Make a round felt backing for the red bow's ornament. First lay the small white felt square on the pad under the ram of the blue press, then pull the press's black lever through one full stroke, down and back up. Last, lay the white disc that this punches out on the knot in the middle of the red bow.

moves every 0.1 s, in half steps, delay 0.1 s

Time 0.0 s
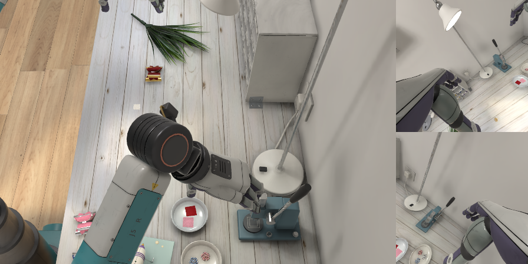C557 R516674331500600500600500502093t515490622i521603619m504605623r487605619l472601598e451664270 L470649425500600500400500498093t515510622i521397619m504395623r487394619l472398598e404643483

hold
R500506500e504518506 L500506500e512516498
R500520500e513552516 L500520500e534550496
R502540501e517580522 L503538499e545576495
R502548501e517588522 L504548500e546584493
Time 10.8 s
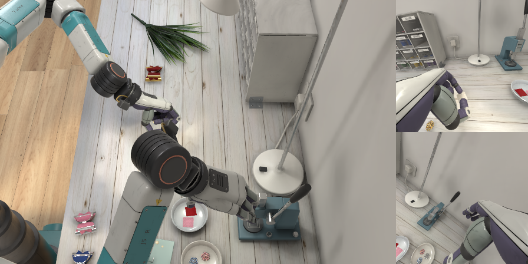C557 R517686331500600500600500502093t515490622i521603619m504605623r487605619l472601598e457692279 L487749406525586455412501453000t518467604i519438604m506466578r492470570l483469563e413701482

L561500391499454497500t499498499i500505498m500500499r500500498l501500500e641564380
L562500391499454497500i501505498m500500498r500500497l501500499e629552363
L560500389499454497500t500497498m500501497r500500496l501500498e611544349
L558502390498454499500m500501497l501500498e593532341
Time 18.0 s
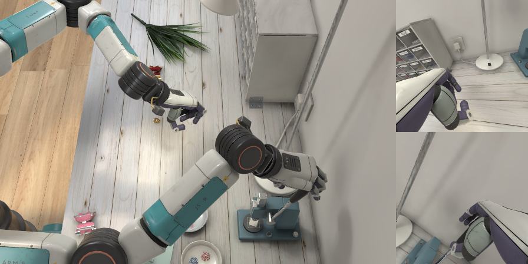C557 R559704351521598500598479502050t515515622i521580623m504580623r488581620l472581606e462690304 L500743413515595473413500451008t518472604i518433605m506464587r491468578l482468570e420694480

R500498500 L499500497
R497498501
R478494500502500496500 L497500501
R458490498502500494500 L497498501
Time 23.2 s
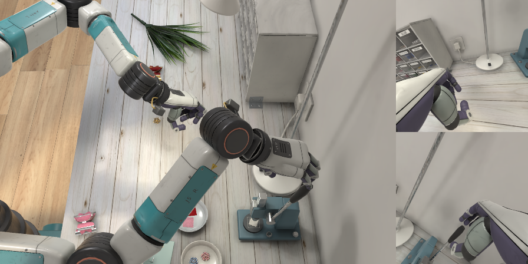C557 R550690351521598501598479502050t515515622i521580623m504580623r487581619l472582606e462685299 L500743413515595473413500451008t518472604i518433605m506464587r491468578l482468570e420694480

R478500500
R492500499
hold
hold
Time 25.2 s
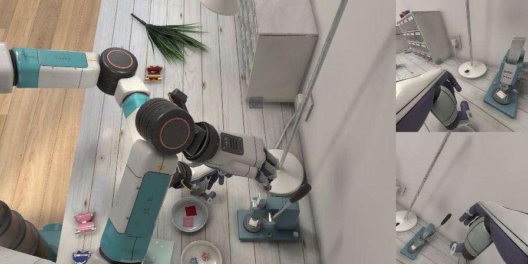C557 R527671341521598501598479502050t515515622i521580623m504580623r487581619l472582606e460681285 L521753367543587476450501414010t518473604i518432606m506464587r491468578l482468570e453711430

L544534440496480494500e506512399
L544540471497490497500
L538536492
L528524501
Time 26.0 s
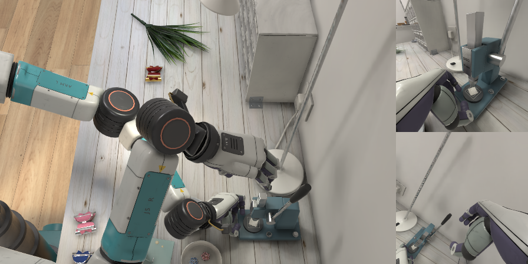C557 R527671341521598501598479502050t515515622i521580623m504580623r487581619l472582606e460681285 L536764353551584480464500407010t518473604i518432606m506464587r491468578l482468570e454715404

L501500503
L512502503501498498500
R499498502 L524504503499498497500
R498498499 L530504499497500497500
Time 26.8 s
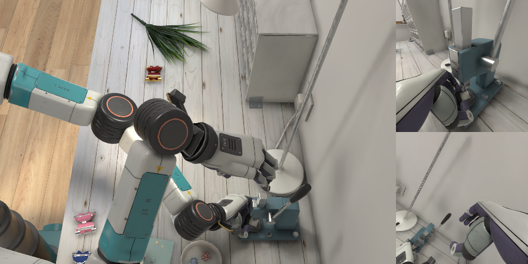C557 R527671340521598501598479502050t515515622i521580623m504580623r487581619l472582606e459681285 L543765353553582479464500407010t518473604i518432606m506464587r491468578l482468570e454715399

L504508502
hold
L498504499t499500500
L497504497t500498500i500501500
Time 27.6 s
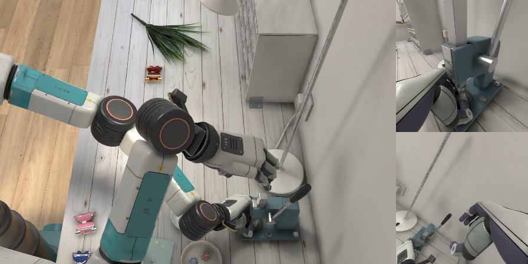C557 R527671341521598501598479502050t515515622i521580623m504580623r487581619l472582606e460681285 L545767353554582479464500407004t518469604i518436604m506464587r491468578l482468570e454715397

Li500504500
Lt499498500i500504499
Lt499500499i500502499m500500499r500500499
Lt500498498i501504498m501501496r500501496l501501497
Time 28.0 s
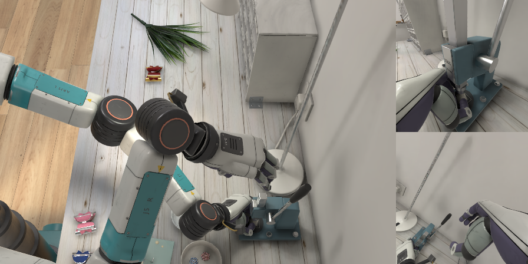C557 R527671341521598501598479502050t515515622i521580623m504580623r487581619l472582606e460681285 L545767353554582479464500407001t518467604i518438605m506464587r491468578l482468570e454715397

Lm501502496l501501496
Lt500496498i501505498m500502496r500501496l502501496
L493502501m500502496r500501496l502501496
L488502504m500502496r500501496l501501496
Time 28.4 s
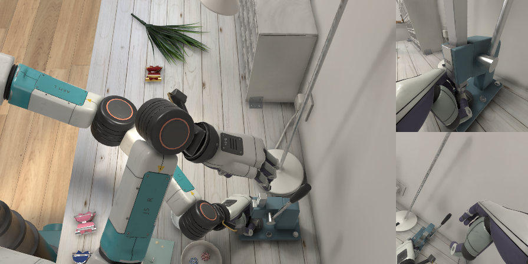C557 R527671341521598501598479502050t515515622i521580623m504580623r487581619l472582606e460681285 L545767353554582479464500407000t519467604i519439605m506466582r492470574l483469565e454715398

L486502507m500501496r500501496
L487502506m500501496r500501496l501500498
L487502506m500501496r500501496l501500498e503498514
L489500506
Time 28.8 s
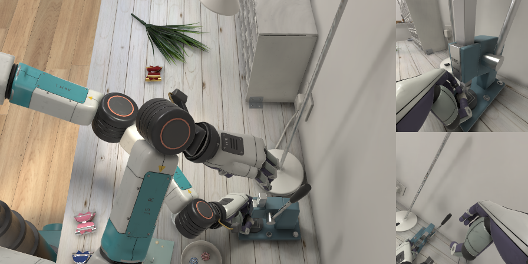C557 R527671341521598501598479502050t515515622i521580623m504580623r487581619l472582606e460681286 L542767355554582479464500407000t519467604i519438605m507468577r492471570l484470561e454715402

L494498504m500500497r500500496l500499499
L498496499t499498498i501504498m500499498
L504492495t499499499m500499500r500499498l500499502
L511488494i500504498m500499503r500499500
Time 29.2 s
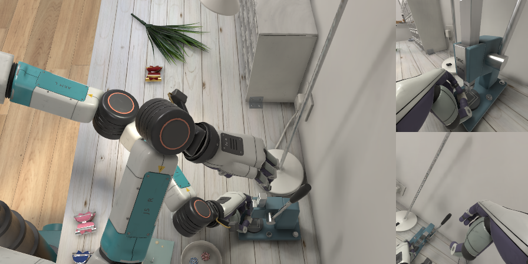C557 R527671341521598501598479502050t515515622i521580623m504580623r487581619l472582606e460681285 L542766355554582479464500407000t519467604i519438605m507467574r492471568l483469560e454715402

L518492492r500500501l500500503
L521498491m500499503l500500503
R499498502 L517504496
L507506499
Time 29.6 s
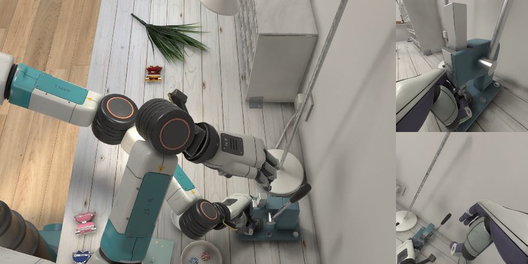C557 R527671341521598501598479502050t515515622i521580623m504580623r487581619l472582606e460681285 L546766353553582479464500407000t518467604i518438605m507467577r492471570l483469562e454714397

L502506501
Li500503499r499500500
Lt500499500i500501500r499500500
Lt500501500i500499500r501500500l500500499
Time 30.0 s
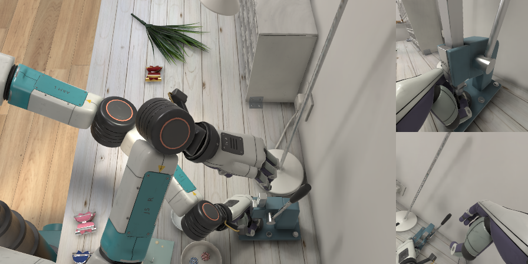C557 R527671341521598501598479502050t515515622i521580623m504580623r487581619l472582606e460681286 L546767353554582479464500407000t518467604i518438605m507466578r492471570l483469562e454714396

Lr501500499l500500499
Lt500502500i500498500l501500500
Ll500500501
Lt500504500i499496501
Lt500504501i499496501
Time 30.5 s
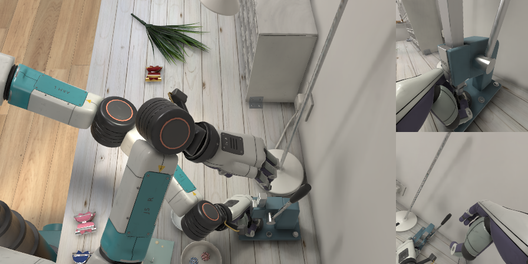C557 R527671341521598501598479502050t515515622i521580623m504580623r487581619l472582606e460681286 L546767353554582479464500407003t518469604i518437605m507466578r493471570l482469562e454714396

Lt500502500i499496501
hold
Lt500499499i499497501
L493494501t500499500
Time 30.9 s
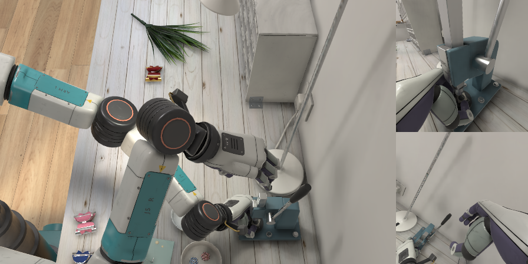C557 R527671341521598500598479502050t515515622i521580623m504580623r487581619l472582606e459681285 L546767353554582479464500407007t519472604i518434605m507466578r493471570l482469563e454714396

L487492506501500503500
R500500500 L483494510500500504500i500500501m500500502r499500502l500500502
R499500502 L480498511502498505500t499499500i500501500m500499505r499500503l500500504
L484504507i500502499m500499505r499499506l500499506
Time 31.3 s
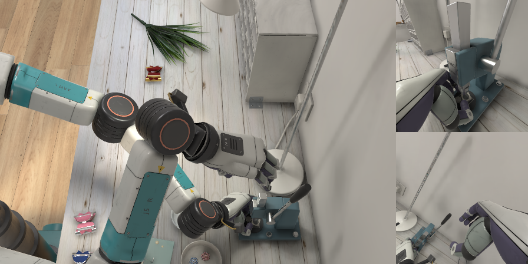C557 R527671341521598501598479502050t515515622i521580623m504580623r487581619l472582606e459681285 L543766355552583480464500407007t518471605i517433606m507466580r492471572l482469564e454714400

L492508503m500499505r499498504l500498506
L497508501m500499503r500499503l500498504
R499498497 Lm500499503r500499502
Lm499499502r500500501
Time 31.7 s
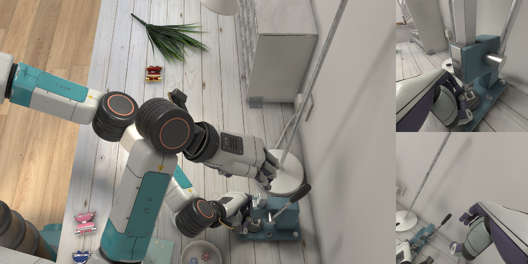C557 R527671341521598501598479502050t515515622i521580623m504580623r487581619l472582606e460681286 L542767355551584481464501407006t518470604i518434605m507465584r492469577l482468569e454715401

hold
hold
L498500499t500501500i500500501
L498498499
hold
L498502499
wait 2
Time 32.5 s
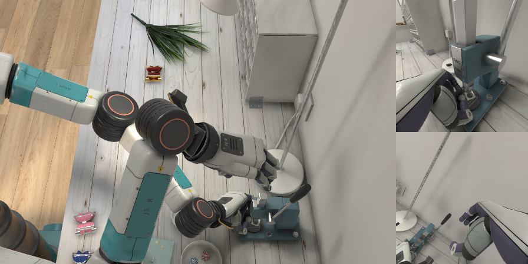C557 R527671341521598501598479502050t515515622i521580623m504580623r487581619l472582606e460681285 L542767355551584481464501407007t518471604i518434605m506465586r491469578l481468570e454715401

Lt500496500i500504500m500499501l501500501
Lt500495500i501505499
Li501505499
Li501505499
L498500499t499498500i500505499
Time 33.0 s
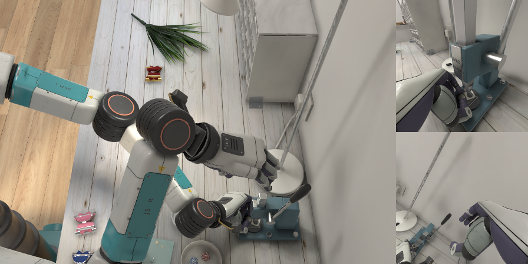C557 R527671341521598501598479502050t515515622i521580623m504580623r487581619l472582606e460681285 L542767355551584481464500407000t518466604i519439604m506464587r491469578l482468570e454715401

R499498502 Lt499498500i500505499
R500500500 L501500498t499497500i500505499
Lt500500499i501502498m500500499
Lt500498498i501504497m501502496r500501496l501501497
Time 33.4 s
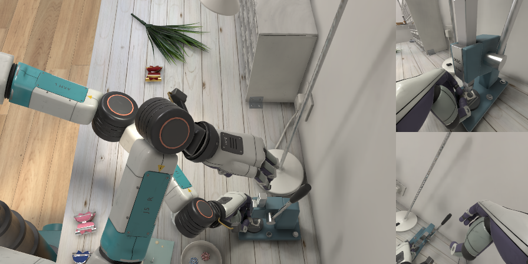C557 R527671341521598501598479502050t515515622i521580623m504580623r487581619l472582606e460681286 L541767355551584481464500407000t518465604i519442605m506464587r491469578l482468570e454715401

Ll502501496
L500498500m500502496r500501496
R500498500 L500494500t500498499i501505498m500502496r500501496l501501496
L497490501i501504498m500501496r500501496l501500497
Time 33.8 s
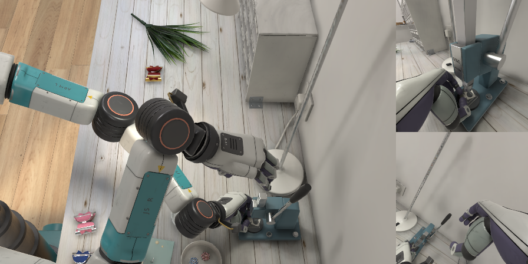C557 R527671341521598500598479502050t515515622i521580623m504580623r487581619l472582606e460681285 L542767355551584481464500407000t518465604i519442604m507466582r492470574l483469566e454715401

L490484503m500501497r500501496
L482484501m500500498r500500497
L477486499e502496520
L481490499
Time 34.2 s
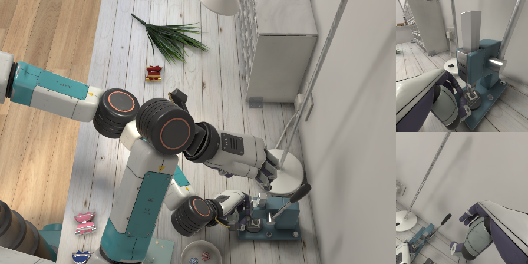C557 R527671341521598501598479502050t515515622i521580623m504580623r487581619l472582606e460681285 L539764355551584481464500407000t518465605i520442604m507467579r492470571l483469563e455715403

L489494500
hold
hold
hold
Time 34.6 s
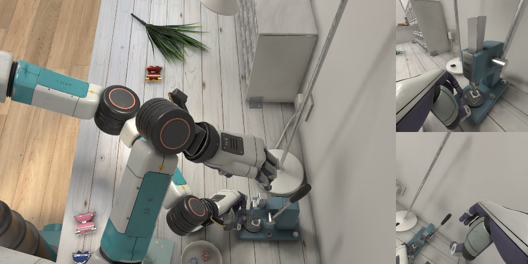C557 R527671341521598501598479502050t515515622i521580623m504580623r487581619l472582606e460681286 L537763355551584481464500407000t518465605i520442604m507467578r492470571l483469563e455715406

L488484508
L473466519
L458448535500502500500
R501500503 L445440551499504502500e496486589
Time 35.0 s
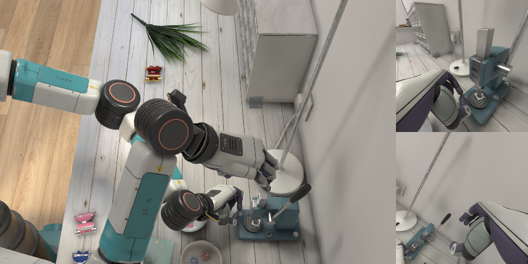C557 R527670341521598501598479502050t515515622i521580623m504580623r487581619l472582606e459681285 L533758357551584481464500407000t519465605i520442604m507467578r492470571l483469563e455714410

L437444576500510500500e487482618
L436460595500518500500i500504498m500500499r500500498e470484637
L441482608499524502500t499497497m500500498r500500497l501500499e450486646
L445494614499528502500i500505497m500500497r500500496e432484647
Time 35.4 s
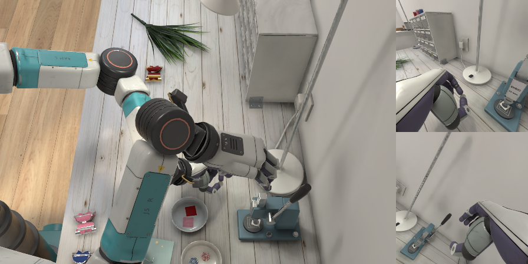C557 R527671341521598501598479502050t515515622i521580623m504580623r487581619l472582606e460681286 L520748375549583475455500411000t519465605i519442604m507467578r492470571l483469563e452711434

L445500614500530500500t499496498i501506497m500501497l501500498e416480643
L445500614500530500500t500497499i501504498m500501497r500500496e402474635
L447500614499530502500l501500499e389466624
L447500614499530502500t500497499i500502499r499500497e379454611
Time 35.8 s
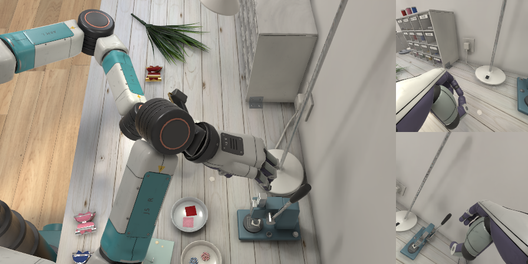C557 R527671341521598501598479502050t515515622i521580623m504580623r487581619l472582606e460681285 L508748400543583465436500423000t518461602i520448601m507468574r492471568l483469560e434706465

L458498589500522500500i500502499m500500499r499500497
L481498542t500497500i500503499
Lt500498500i500502499l501500500
Lt500499500i500501500m500499502r499500500l501500502
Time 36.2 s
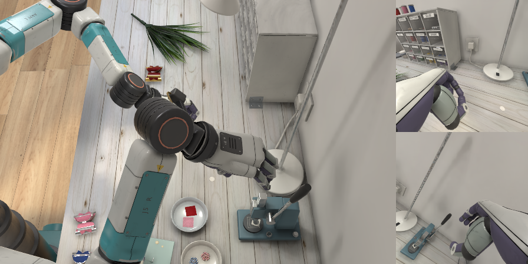C557 R527671341521598501598479502050t515515622i521580623m504580623r487581619l472582606e460681285 L501748414538584460427500432000t517460603i520448602m507468573r492471566l483469559e415699482

Lm500499503r500500501l500500503
Lm500499504r500500502l500500504
R498498499
Lm500500502r500500501
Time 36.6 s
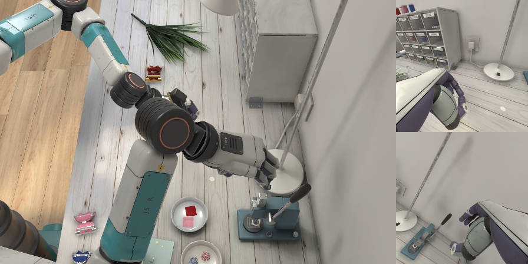C557 R527670341521598501598479502050t515515622i521580623m504580623r487581619l472582606e460681286 L501748415538584460427500431000t517460603i520448602m507467577r492471569l482470562e415699482

R500500500 L501500498l501499502
L506506490t501500500i500499500m500499503r500499501l501499502
R498498499 L514514476t500505502i499493502m500499505r499499503l501500504
L525526460500502500500t499509502i498488503m500499506r499498507l500500505
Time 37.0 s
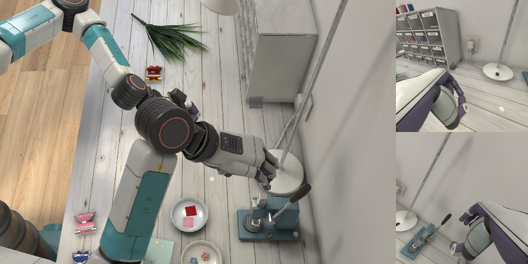C557 R527671341521598500598479502050t515515622i521580623m504580623r487581619l472582606e460681286 L503750412538584460427500432000t518461603i520446603m507466580r492470571l483469564e417701480

L531534450t500509501i498488502m499499506r499499507l500500505
L536538443500504500500t501506501m499499503r500499503l500499502
L537538442t501503499m500499503r500500501l500499502
L536538443500502500500m500498502l500498503e546526450
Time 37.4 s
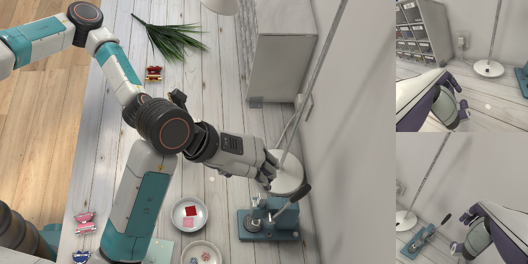C557 R527671341521598501598479502050t515515622i521580623m504580623r487581619l472582606e460681285 L509757401536584459426500433005t518470605i518434605m506465585r491469577l482469568e425707473

L533538446500502500500l500499502e542522450
L527532455l500499502
L520530467500502500500
L513528477
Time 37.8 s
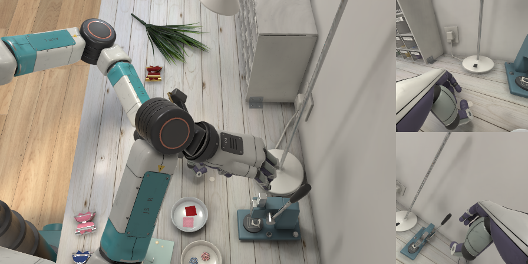C557 R527671341521598501598479502050t515515622i521580623m504580623r487581619l472582606e460681286 L516765391535584459425499434007t518470604i518434605m506463587r491469578l482468570e434712462

L509528484
L506526490
L503520493
R497498501 L500512496501500498500
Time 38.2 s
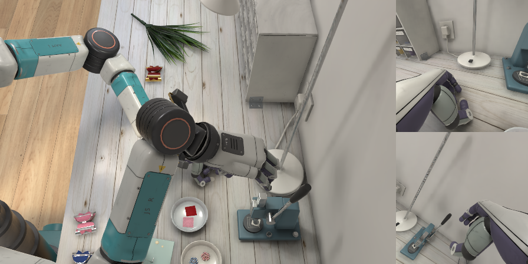C557 R527671341521598500598479502050t515515622i521580623m504580623r487581619l472582606e459681285 L518771387535584458424499435007t518470604i518434605m506463587r491469578l482468570e436717457

L500510500
L501508503
hold
hold
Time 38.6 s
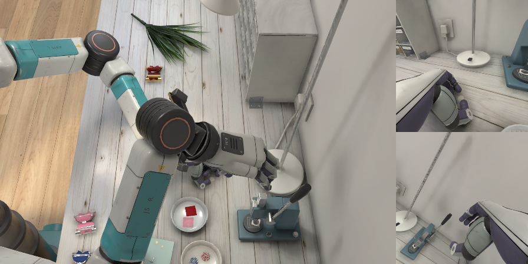C557 R527671341521598501598479502050t515515622i521580623m504580623r487581619l472582606e459681286 L519773387536584459424500435007t518470604i518434604m506463587r491469578l482468570e436717456

R498498499 L499502502i500500501
hold
R497498497 L497500501i500499501
hold
R500500500 Li499498501
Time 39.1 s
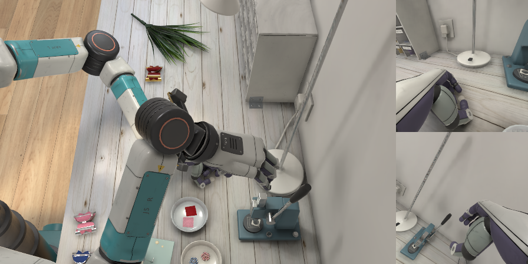C557 R527671341521598501598479502050t515515622i521580623m504580623r487581619l472582606e460681285 L518773387536584459424500435006t518470604i518435605m506463587r491469578l482468570e436717457

L497504501
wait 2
L497500501
L497498501
L499500502
